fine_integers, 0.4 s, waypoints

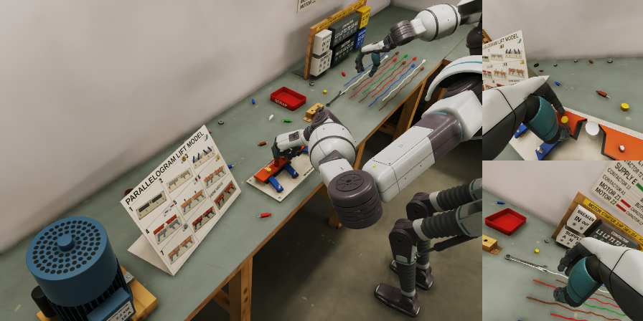R 582 -331 154, 0 1 -100, 97 -22 0, 39, tips 21 28 153, 34 87 155, 9 88 154. L 590 349 67, 20 -16 -97, -73 -69 -4, 15, tips 21 -33 153, 23 -83 155, 9 -55 92. Base. Camera -4 1363 1085, 47 -58 -67, -78 -63 0
58249,-33134,15395,-24538,-19525,-87,3855,2087,2840,15334,3387,8720,15489,921,8750,15433,59042,34872,6676,27977,-12116,3913,1539,2121,-3329,15346,2271,-8339,15466,872,-5475,9152,0,0,0

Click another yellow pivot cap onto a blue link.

58261,-33139,15386,-24535,-19525,-88,3863,2105,2834,15332,3385,8728,15487,919,8759,15430,59336,34511,8113,28793,-12465,170,1217,2116,-3729,15345,2271,-8089,15466,872,-5479,9307,-1,9,-1
